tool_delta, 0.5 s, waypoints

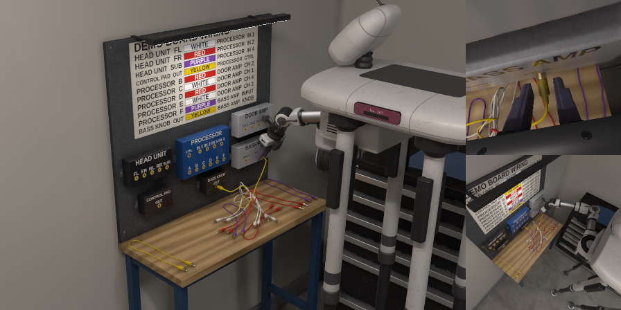R 121 954 2352, -37 86 35, 70 1 71, 26. Camera 1117, 0 38 93, 100 0 0

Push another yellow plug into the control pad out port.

R481474428500494500500
